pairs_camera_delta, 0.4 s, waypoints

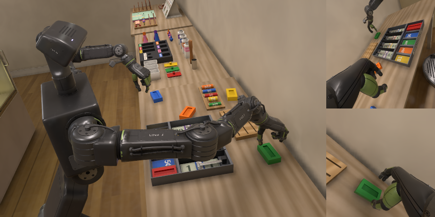R 431 127 1130, 13 84 52, 97 -21 9, 66, tips 15 6 124, 24 87 125, 6 87 125, -10 40 66, -21 39 60. L -101 -95 1424, 12 84 53, -86 -17 48, 14, tips 15 -26 124, 16 -68 125, 6 -43 74, -10 -41 66, -21 -39 60. Base. Camera 847, -12 -84 -53

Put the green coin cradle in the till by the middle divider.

R: position x=+6 y=+48 z=+34 rotation rx=+0.3 ry=+0.7 rz=+0.5 grip=+1 thumb thumb_x=+0 thumb_y=+0 thumb_z=+0 index index_x=+0 index_y=+0 index_z=+0 middle middle_x=+0 middle_y=+0 middle_z=+0 ring ring_x=+0 ring_y=+0 ring_z=+0 little little_x=+1 little_y=+0 little_z=-1 | L: position x=+0 y=+0 z=+0 rotation rx=-0.1 ry=+0.0 rz=+0.0 grip=+1 thumb thumb_x=+0 thumb_y=+0 thumb_z=+0 index index_x=+0 index_y=+0 index_z=+0 middle middle_x=+0 middle_y=-1 middle_z=+0 little little_x=+0 little_y=+0 little_z=+0 | base forward=+0 left=+0 turn_left=+0.0
